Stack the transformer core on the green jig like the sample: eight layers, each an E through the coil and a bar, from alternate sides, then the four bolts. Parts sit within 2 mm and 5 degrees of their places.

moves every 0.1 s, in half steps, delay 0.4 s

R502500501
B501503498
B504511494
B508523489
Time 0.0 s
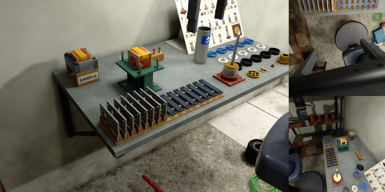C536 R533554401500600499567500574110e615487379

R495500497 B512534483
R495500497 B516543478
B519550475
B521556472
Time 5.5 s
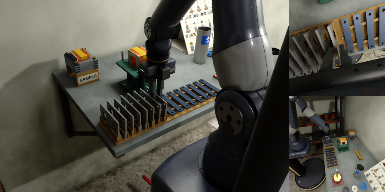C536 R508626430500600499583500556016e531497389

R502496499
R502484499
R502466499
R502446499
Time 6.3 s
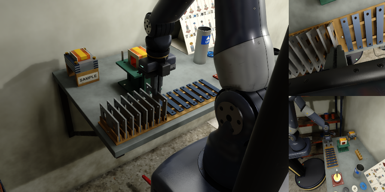C536 R508622430500600499583500555005e532495387

R475462499521500471500
R474466503520500469500
R473472508521500471500
R470480513521500471500
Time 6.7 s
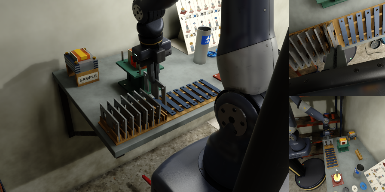C536 R505610430512599507582486556005e534492377

R467484516521500471500
R466488520521500471500
R467492522521500471500
R466494525521500471500
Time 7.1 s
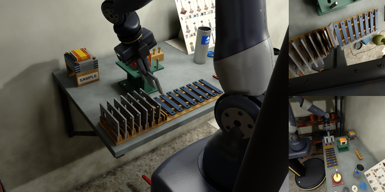C536 R499603431537590524574456551005e525494376

R466492525520500469500
R465492523520500469500
R463492523521500471500
R465492523521500471500
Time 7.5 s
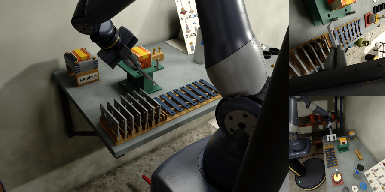C536 R492602435553577535564436543005e515498378

R467494524520498469500
R469498528520498469500
R472504533521500471500
R478512538523500470500
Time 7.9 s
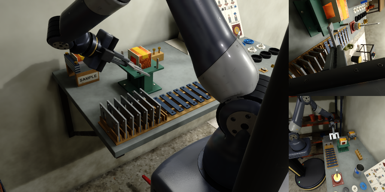C536 R483600441569557545547418532005e500508382

R480518539522500469500
R483518540520500469500
R482518539519500472500
R486514531515498479500
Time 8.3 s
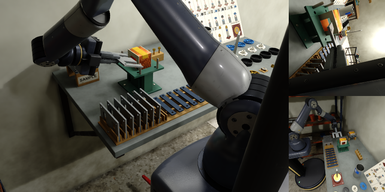C536 R476601447579533552527405519005e487521387

R493508519511498486500
R498502509506500492500
hold
hold
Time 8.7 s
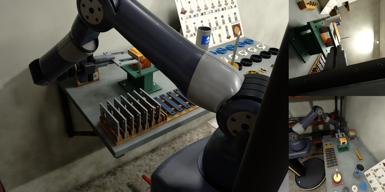C536 R472606456583507555505400505005e478540393

hold
hold
hold
R504496499
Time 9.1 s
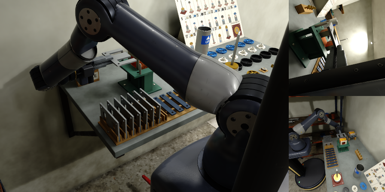C536 R471606458583501556500400501005e476546395

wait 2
R504498499
hold
R504498501502500499500
R514506504
R523516508501500498500
R519530507
R509540502
